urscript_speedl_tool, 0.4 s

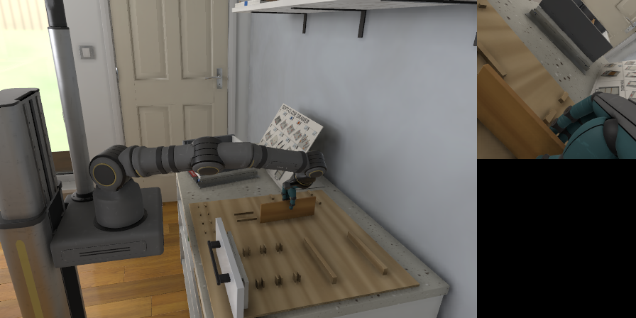R 181 561 999, 0 100 0, -31 0 95, 18, tips 12 24 105, 18 54 105, 4 55 105. Base. Camera 627, 1 37 93, 100 -2 0

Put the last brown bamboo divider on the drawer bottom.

speedl(in_tool([0.000, 0.000, 0.000, 0.00, 0.00, 0.00]), a=5)
rq_move(232)
set_thumb([0.002, 0.015, 0.000])
set_index([0.000, -0.013, 0.000])
set_middle([0.000, -0.010, 0.000])
set_base([0.000, 0.000, 0.000])
